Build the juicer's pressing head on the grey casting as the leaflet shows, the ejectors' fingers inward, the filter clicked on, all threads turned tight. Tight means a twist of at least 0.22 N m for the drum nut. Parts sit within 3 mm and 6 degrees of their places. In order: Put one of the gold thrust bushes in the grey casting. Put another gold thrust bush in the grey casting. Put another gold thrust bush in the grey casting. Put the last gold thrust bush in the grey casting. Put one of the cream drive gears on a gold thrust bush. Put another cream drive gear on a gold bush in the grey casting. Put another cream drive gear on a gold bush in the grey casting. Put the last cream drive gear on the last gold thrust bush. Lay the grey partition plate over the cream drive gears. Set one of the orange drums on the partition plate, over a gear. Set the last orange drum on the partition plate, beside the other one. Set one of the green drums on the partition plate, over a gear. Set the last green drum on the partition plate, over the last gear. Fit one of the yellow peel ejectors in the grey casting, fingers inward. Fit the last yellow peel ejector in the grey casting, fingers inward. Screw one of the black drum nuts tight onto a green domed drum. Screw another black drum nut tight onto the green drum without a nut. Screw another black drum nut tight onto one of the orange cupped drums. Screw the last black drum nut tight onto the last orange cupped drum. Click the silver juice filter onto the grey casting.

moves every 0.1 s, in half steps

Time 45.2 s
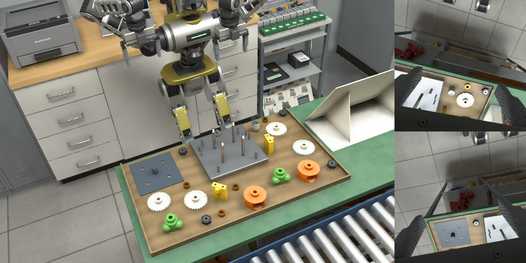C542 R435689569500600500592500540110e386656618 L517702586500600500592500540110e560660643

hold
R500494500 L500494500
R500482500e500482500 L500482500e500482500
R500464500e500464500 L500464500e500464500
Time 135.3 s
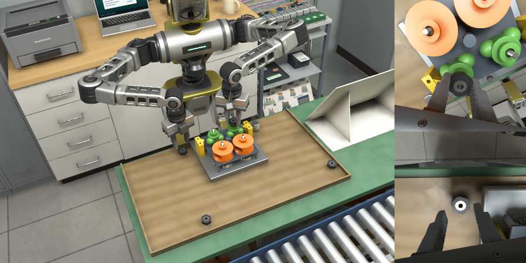C542 R464754519500600500584500555041e393689529 L514736524500600500412500547029e573672564

L500502500500612500500
L500502500500612500500
L500502500500612500500
L500502500500612500500e501510498
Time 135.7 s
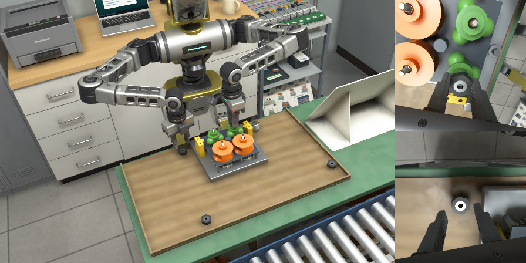C542 R464754519500600500584500555041e393689529 L514736524500600500476500597029e574676563

L500502500500612500500
L500502500500612500500
L500502500500610500500
L500502500500610500500
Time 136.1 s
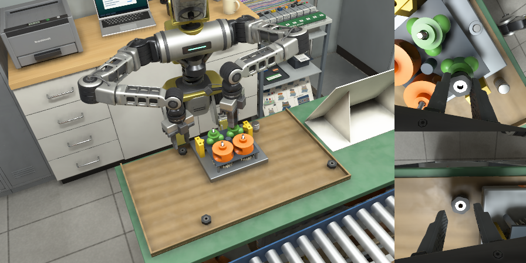C542 R464754519500600500584500555041e393689529 L514736524500600500556500583029e574679563

L500502500500612500500
L500502500500612500500e500508498
L500502500500612500500
L500502500500612498500
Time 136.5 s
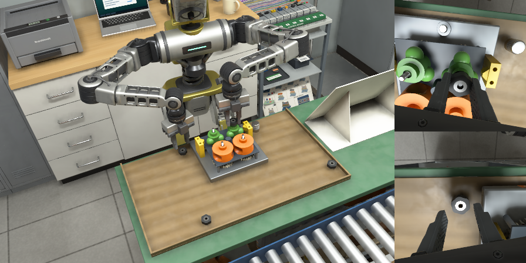C542 R464754519500600500584500555041e393689529 L514736524500600500599500514029e575681562

L500502500500612498500
L500502500500612500500
L500502500500606500500
L500502500500576498500
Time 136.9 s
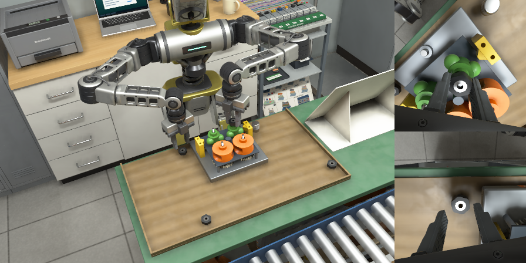C542 R464754519500600500584500555041e393689529 L514736524500600500580500440029e575684562

L500502500500542498500
L500502500500518500500
L500502500500506500511
hold
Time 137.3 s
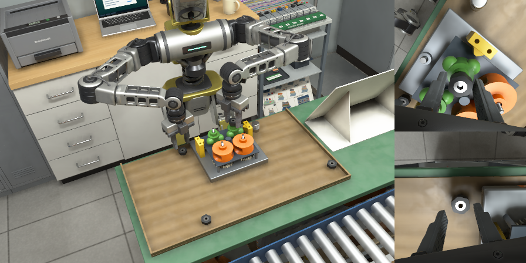C542 R464754519500600500584500555041e393689529 L514736524500600500571500430040e575685562

hold
hold
L500498500500452500500e499484502
L500498500500406500500
R500500500 L502498500500390500500
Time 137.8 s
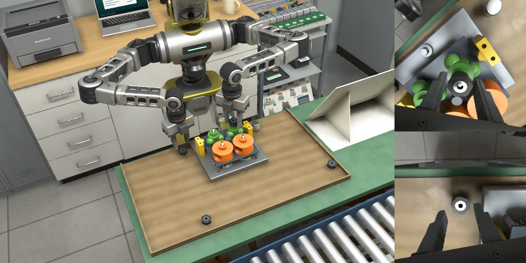C542 R464754519500600500584500555041e393689529 L514736524500600500591500458040e575683562

L500500500500390500500
L500500500500388500500
L500500500500388500500
L500500500500388500500
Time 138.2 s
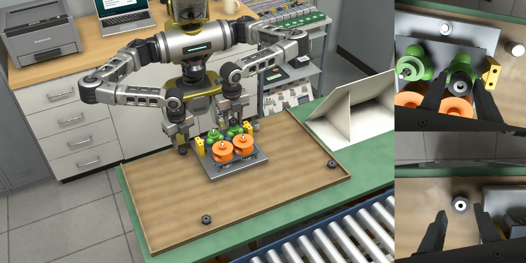C542 R464754519500600500584500555041e393689529 L514736524500600500592500539040e574681562

L500500500500388500500e499484502
L500500500500390500500
L500500500498390500500
L500500500498388500500
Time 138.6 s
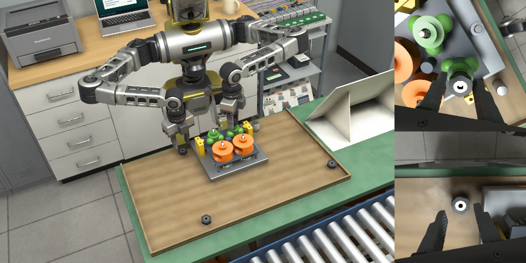C542 R464754519500600500584500555041e393689529 L514736524501600500533500594040e574678563

L500498500500388502500
L500500500500388502500e497482503
L500500500500388500500
L500500500500390500500
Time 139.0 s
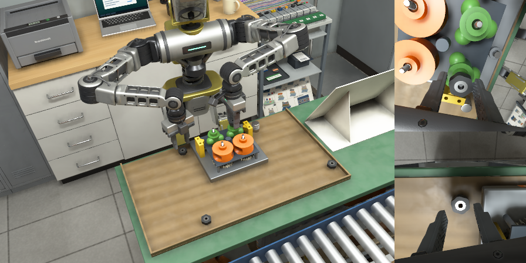C542 R464754519500600500584500555041e393689529 L514736524500600500452500588040e574675563

L500500500500390500500
L500500500500388500500
L500500500500388500500e495480505
L500500500500388500500
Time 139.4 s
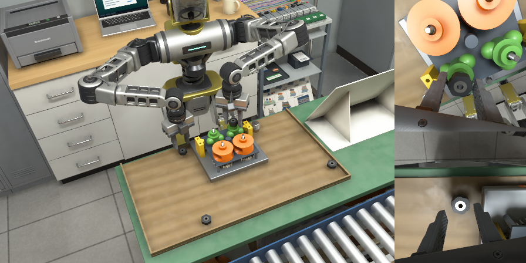C542 R464754519500600500584500555041e393689529 L514736524500600500403500523040e573672564

L500498500500388500500
L500498500500390500500
L500500500498390500500
L500500500500388500500e491476504
